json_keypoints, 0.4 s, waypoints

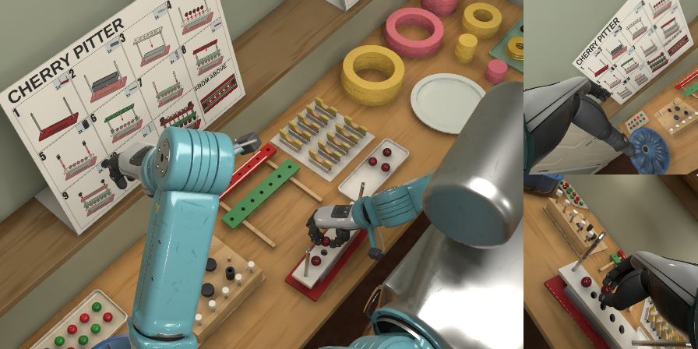R 332 -60 99, 7 2 -100, 95 30 7, 15, tips 15 31 124, 23 61 125, 6 61 125. L 389 299 617, 0 0 -100, -100 0 0, 96, tips 15 12 123, 21 -106 124, 4 -106 125. Base. Camera -44 588 1383, 38 -44 -82, -76 -65 0
{"right": {"points": [324.5, -62.4, 218.9, 315.7, -64.8, 97.9, 349.2, -54.4, 100.4], "thumb": [15.3, 30.7, 124.1], "index": [23.4, 60.6, 124.9], "middle": [6.0, 61.1, 125.2]}, "left": {"points": [389.4, 299.5, 736.9, 331.3, 299.4, 617.0, 447.3, 299.4, 616.8], "thumb": [15.1, 12.0, 123.1], "index": [21.2, -105.7, 124.2], "middle": [4.1, -106.2, 125.3]}, "base": [0.0, 0.0, 0.000]}

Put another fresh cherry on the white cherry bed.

{"right": {"points": [319.9, -56.8, 216.8, 318.2, -57.0, 96.4, 337.6, -51.3, 97.8], "thumb": [15.4, 40.2, 121.4], "index": [22.7, 56.6, 123.8], "middle": [5.7, 56.3, 123.4]}, "left": {"points": [389.6, 299.0, 736.9, 331.4, 299.0, 617.0, 447.4, 298.9, 616.9]}}
